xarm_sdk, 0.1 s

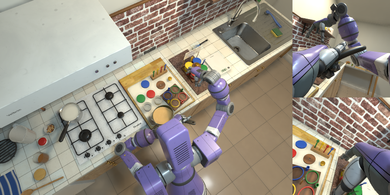R 480 -398 328, 7 -1 -100, 99 -8 7, 96, tips 15 -12 123, 24 101 126, 6 107 125, -10 40 66. L 243 -227 235, -49 -77 -41, -58 64 -50, 0, tips 64 -97 78, 22 -43 68, 5 -39 63, -12 -46 65. Base. Camera 114 193 1411, 34 -20 -92, -51 -86 1
right.set_servo_cartesian([479.6, -397.8, 328.3, 175.9, 0.2, 85.3])
right.set_gripper_position(850)
right.move_thumb(15.1, -12.2, 123.0)
right.move_index(23.8, 101.4, 125.7)
right.move_middle(6.4, 106.5, 125.4)
right.move_ring(-9.9, 40.0, 65.9)
left.set_servo_cartesian([242.8, -226.6, 235.3, -129.2, -49.5, 179.3])
left.set_gripper_position(0)
left.move_thumb(64.2, -97.0, 78.3)
left.move_index(22.3, -42.9, 67.7)
left.move_middle(4.9, -39.2, 63.5)
left.move_ring(-12.1, -45.8, 64.9)
base.move(0.0, 0.0, 0.0)

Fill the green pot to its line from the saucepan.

right.set_servo_cartesian([479.1, -397.6, 328.6, 175.9, 0.2, 85.3])
right.move_thumb(15.0, -12.5, 123.5)
right.move_index(24.1, 105.1, 124.9)
right.move_middle(6.4, 106.7, 125.4)
right.move_ring(-9.9, 40.1, 65.2)
left.set_servo_cartesian([243.2, -225.0, 239.8, -131.2, -47.7, 180.7])
left.move_thumb(64.1, -95.8, 80.1)
left.move_index(22.3, -43.4, 63.5)
left.move_middle(4.9, -42.7, 57.8)
left.move_ring(-12.8, -48.4, 61.1)
base.move(-0.2, -0.1, 0.0)
